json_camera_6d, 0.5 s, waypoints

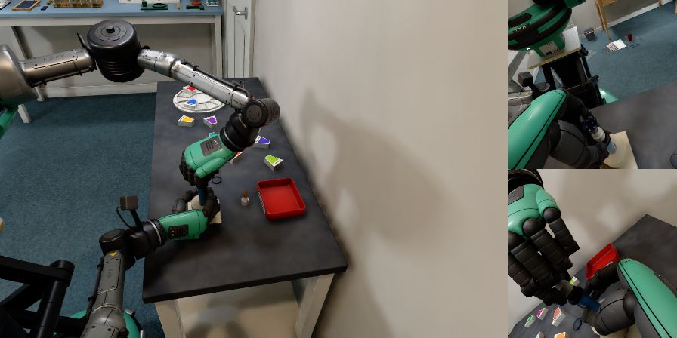R -120 58 744, 16 -52 84, 98 18 -7, 16, tips 15 30 124, 25 60 126, 6 62 126, -10 43 55, -22 42 51. L -119 14 711, -16 57 81, 93 -17 31, 17, tips 15 -24 124, 15 -70 125, 6 -44 74, -10 -41 66, -21 -39 60. Camera 1409, 4 -76 -65
{"right": {"position": [-0.120, 0.058, 0.744], "rotation": [0.115, -0.833, -0.541, 0.981, 0.182, -0.073], "gripper": 0.016, "thumb": [0.015, 0.030, 0.124], "index": [0.025, 0.060, 0.126], "middle": [0.006, 0.062, 0.126], "ring": [-0.010, 0.043, 0.055], "little": [-0.022, 0.042, 0.051]}, "left": {"position": [-0.119, 0.014, 0.711], "rotation": [-0.317, -0.802, 0.506, 0.935, -0.174, 0.310], "gripper": 0.017, "thumb": [0.015, -0.024, 0.124], "index": [0.015, -0.070, 0.125], "middle": [0.006, -0.044, 0.074], "ring": [-0.010, -0.041, 0.066], "little": [-0.021, -0.039, 0.060]}}

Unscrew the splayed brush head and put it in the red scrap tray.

{"right": {"position": [-0.120, 0.059, 0.744], "rotation": [0.115, -0.834, -0.540, 0.981, 0.183, -0.073], "gripper": 0.001, "thumb": [0.018, 0.056, 0.114], "index": [0.020, 0.042, 0.118], "middle": [0.005, 0.053, 0.122], "ring": [-0.011, 0.042, 0.056], "little": [-0.022, 0.042, 0.051]}, "left": {"position": [-0.119, 0.012, 0.713], "rotation": [0.325, -0.794, 0.513, 0.945, 0.260, -0.196], "gripper": 0.017, "thumb": [0.015, -0.025, 0.124], "index": [0.015, -0.069, 0.125], "middle": [0.006, -0.044, 0.074], "ring": [-0.010, -0.041, 0.065], "little": [-0.021, -0.039, 0.059]}}
